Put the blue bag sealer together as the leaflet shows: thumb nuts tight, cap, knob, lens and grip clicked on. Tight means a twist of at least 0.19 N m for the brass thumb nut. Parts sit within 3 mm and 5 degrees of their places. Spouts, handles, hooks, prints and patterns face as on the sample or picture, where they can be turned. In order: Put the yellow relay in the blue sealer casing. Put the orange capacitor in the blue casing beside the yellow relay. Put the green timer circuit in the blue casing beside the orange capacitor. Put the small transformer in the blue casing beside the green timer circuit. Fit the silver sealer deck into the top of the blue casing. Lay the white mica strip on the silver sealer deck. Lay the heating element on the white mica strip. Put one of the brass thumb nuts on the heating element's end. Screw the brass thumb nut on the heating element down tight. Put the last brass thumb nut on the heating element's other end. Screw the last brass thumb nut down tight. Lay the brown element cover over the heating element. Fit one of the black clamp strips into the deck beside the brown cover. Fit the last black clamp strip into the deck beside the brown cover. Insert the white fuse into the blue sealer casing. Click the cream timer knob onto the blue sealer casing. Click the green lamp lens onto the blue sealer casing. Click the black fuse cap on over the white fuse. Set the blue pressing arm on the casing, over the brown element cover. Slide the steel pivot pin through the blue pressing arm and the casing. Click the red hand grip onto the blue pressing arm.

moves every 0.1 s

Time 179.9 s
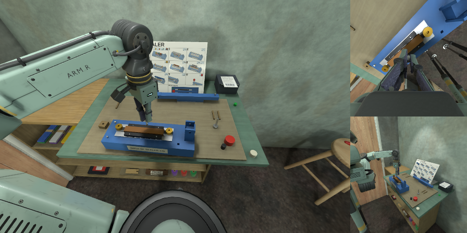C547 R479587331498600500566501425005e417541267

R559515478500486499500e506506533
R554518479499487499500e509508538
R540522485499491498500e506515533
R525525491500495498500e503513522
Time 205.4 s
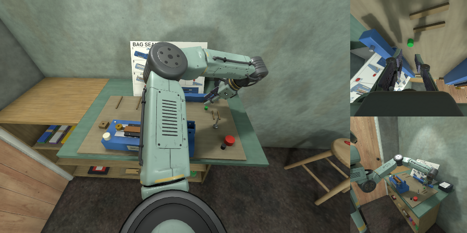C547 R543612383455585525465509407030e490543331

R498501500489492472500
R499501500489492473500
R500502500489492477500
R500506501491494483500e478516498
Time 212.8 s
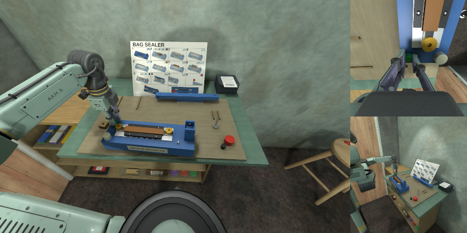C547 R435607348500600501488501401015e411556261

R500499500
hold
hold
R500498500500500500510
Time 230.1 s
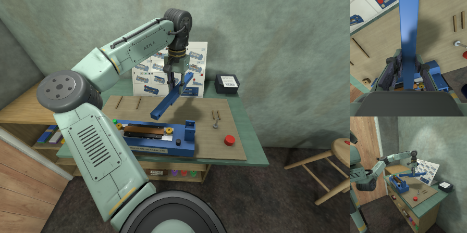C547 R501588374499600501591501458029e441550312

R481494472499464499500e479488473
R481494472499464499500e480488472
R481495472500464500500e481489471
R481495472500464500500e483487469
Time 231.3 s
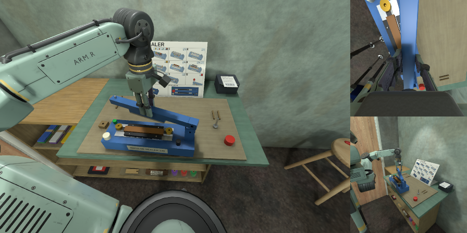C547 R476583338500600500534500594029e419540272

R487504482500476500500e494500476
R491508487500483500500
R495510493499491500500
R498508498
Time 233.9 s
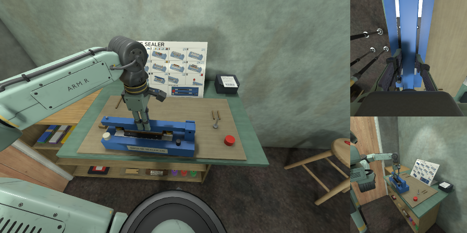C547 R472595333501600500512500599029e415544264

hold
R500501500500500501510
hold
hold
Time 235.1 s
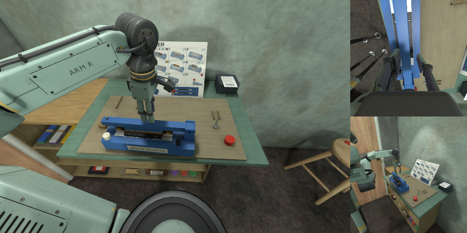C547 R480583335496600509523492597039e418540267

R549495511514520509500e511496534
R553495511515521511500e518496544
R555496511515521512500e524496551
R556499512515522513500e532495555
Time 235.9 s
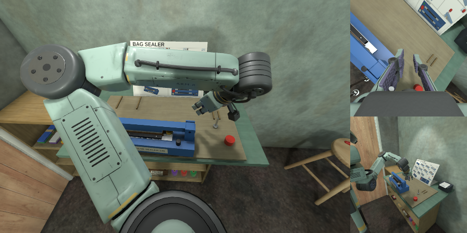C547 R527588344477580556580483557022e447536310

R551525510512516518500e567496541
R549525510511515518500e569505538
R539524509508511515500
R527522506505508511500
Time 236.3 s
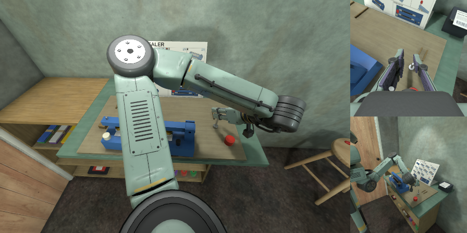C547 R546598348472564571592497539022e476537325

R515517503503504506500
R506513502501502503500
R501508501
hold
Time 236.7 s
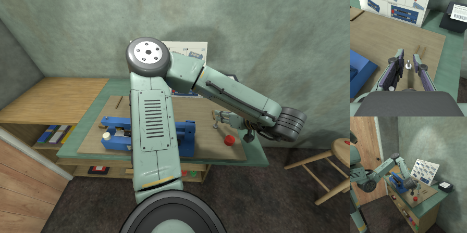C547 R549603349471562573593500536022e484539328

hold
hold
R500509500
R500517499
R500520499e506508505
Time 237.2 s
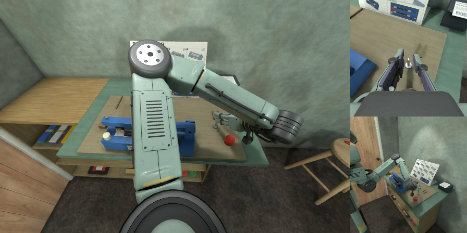C547 R549606348472562573593500536022e485541329

R500520499501500499500e506507504
R500516499
R500509500500500500500
R500504500
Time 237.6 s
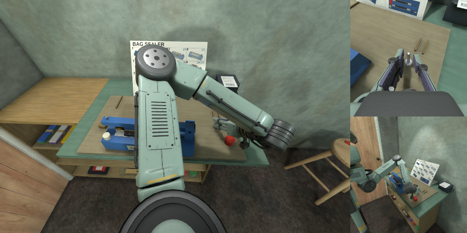C547 R549613348472561574593500536022e487543330

hold
hold
R500500500500500500478
hold
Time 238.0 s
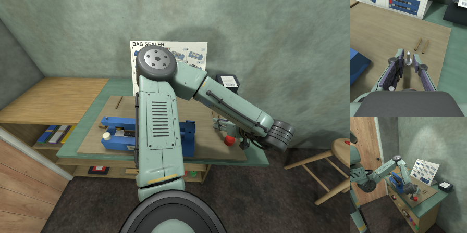C547 R549613348472561574593500536021e487544331

hold
hold
hold
hold
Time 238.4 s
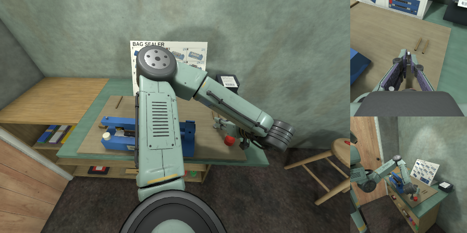C547 R549613348472561574593500536008e487544331

hold
hold
hold
hold
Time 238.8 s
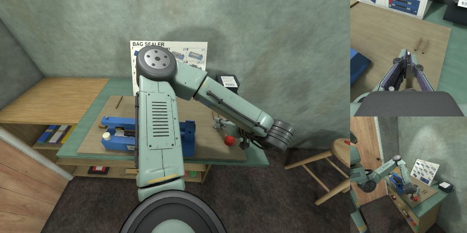C547 R549613348472561574593500536007e487544331

R499492500498501501500
R499486499495502503500
R499488498488504508500
R499494496482508512500
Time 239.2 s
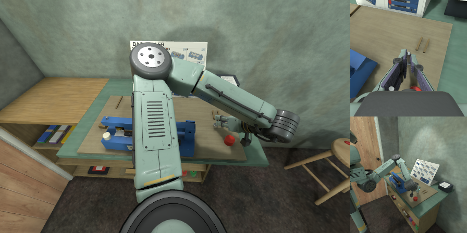C547 R549609347470568567594512530007e484542330

R498499495476511515500e493498498
R497504494472513516500e496502500
R497505494471515515500e497507502
R497505495470516514500e498511504
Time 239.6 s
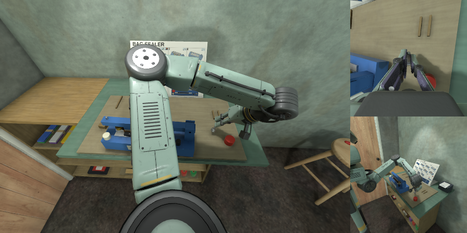C547 R548610345463583542591541499007e482543329

R497505494470517512500e500512505
R497505494469517511500
R497505494469518509500e504508504
R497505494469518507500e506505503
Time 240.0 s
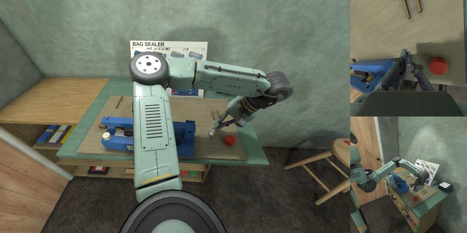C547 R546613342457589512578544456007e483548332

R497504493468518505500e507502502
R498504494468517503500e508504503
R498504495469516501500e509504503
R498505494472515500500e510505503
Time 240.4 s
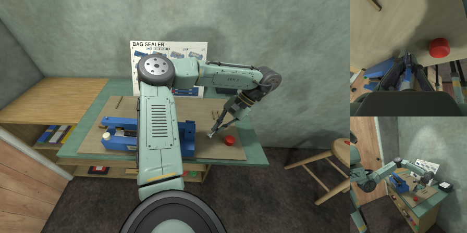C547 R545615340452586481561518423007e486550333

R498507495478512499500e509503502
R498509497484508499500e507501501
R499509499491505499500e505501501
R500507500497502499500
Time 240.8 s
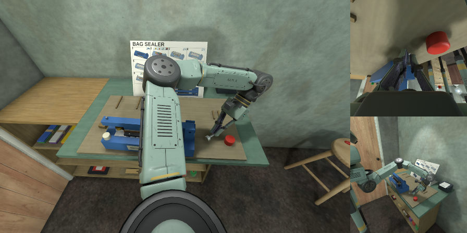C547 R545618338450581470553500415007e489551333

R500504500
R500501500500500500500
hold
R500500500
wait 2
R500501500
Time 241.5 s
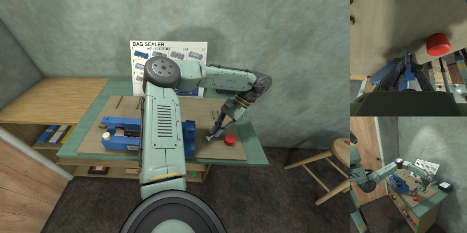C547 R545619338450581470552500415007e489551334

hold
R500501500
R500502500
R500502500
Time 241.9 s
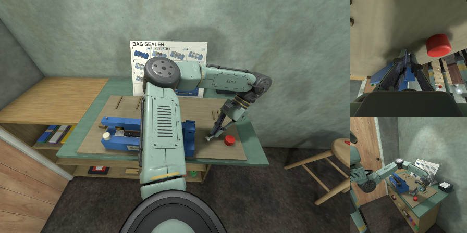C547 R545620338450581470552500415007e489552334

hold
hold
R500501500500501500510
R500501500500501500509
hold
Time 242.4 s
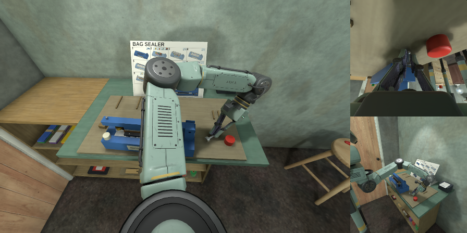C547 R545620338450581470552500414011e490552334

hold
hold
hold
R500495500
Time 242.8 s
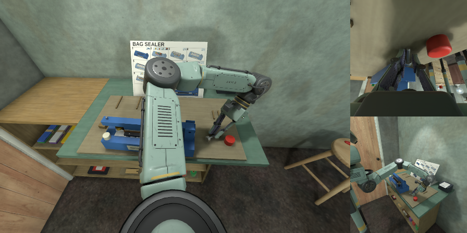C547 R545620338450581470552500414016e490552334

R500486499
R496481497502500496521
R490482494506500490500
R484486491510500483500e449480481
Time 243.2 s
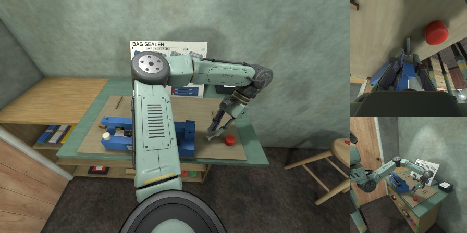C547 R542613337459588475551500414024e483547331

R480491489513500479500e436483474
R481496488513500480500e436497474
R486502491509500484500e448515482
R491506495506500489500e464521489
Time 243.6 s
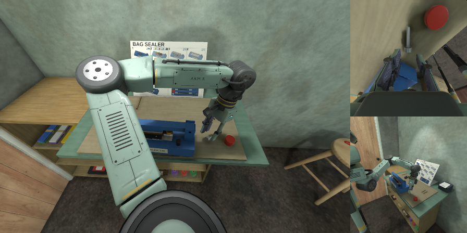C547 R535612333485598491551500414037e457546322

R495508498503500494500
R498507498
hold
R501501500
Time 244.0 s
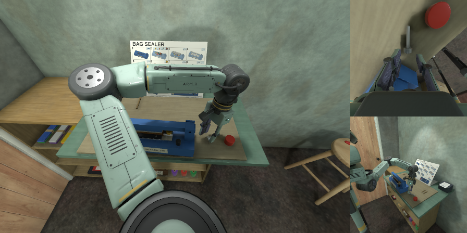C547 R534614332488599493551500414037e452550321

hold
hold
R500505501
R500511501500501500500
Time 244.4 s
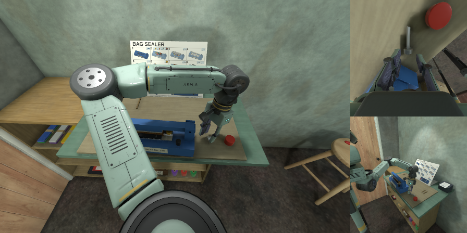C547 R534615332488599493551500414037e453550321

R500513501
R500512501
R500509500
R500506500
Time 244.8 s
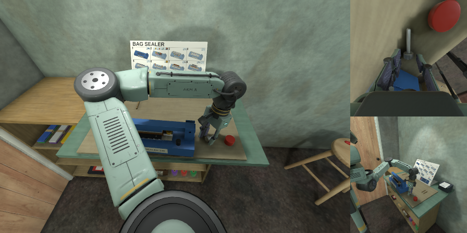C547 R534620332487599493550500414037e453553322

R500503500
hold
hold
R500500501500500500478
hold
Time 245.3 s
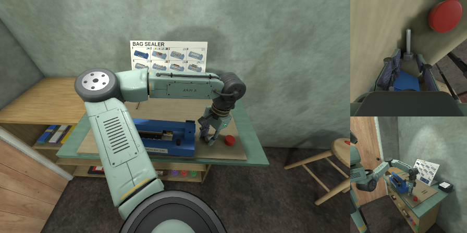C547 R534621333488599493550500414036e453553322

R500500500
hold
hold
hold
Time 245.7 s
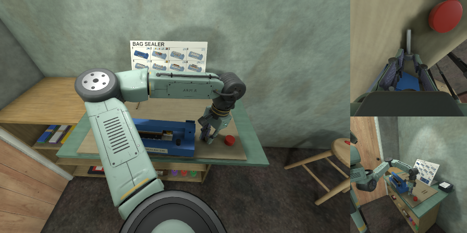C547 R534621333488599493550500414022e453554322

hold
R500500500500500500492
hold
hold
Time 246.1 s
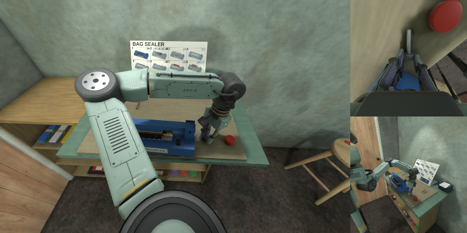C547 R534621333487599493550500414022e453554322

hold
hold
R500489500
R499475499500499500500
R495458495501495500500e495477488
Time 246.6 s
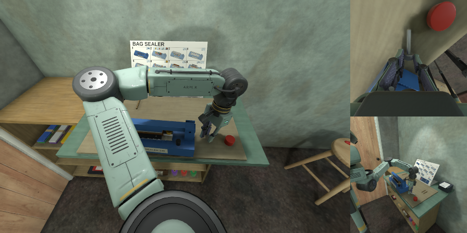C547 R534615332488599493551500414022e452551321

R492446490502491500500e492470482
R489440486502487499500e488468476
R485440482502483499500e485472472
R480449477503477499500e479487474
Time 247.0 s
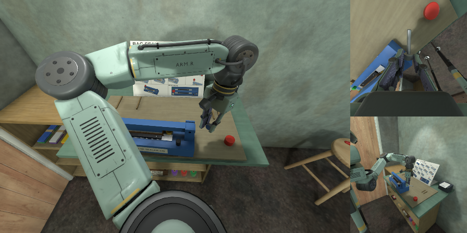C547 R529591327490599495566502425022e447539311

R476459472504472498500e474492470
R472477468504468497500e467491459
R471493465503466497500e464500457
R474511469502469497500e467516467
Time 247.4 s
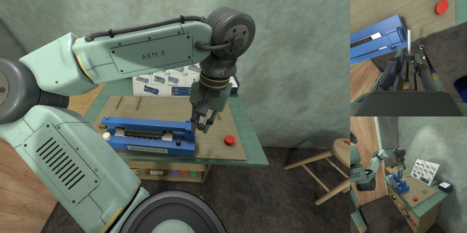C547 R517580314497600499592503462022e433537296

R478524475501474497500e471520471
R485530484500483498500
R492530491500491499500
R498523497
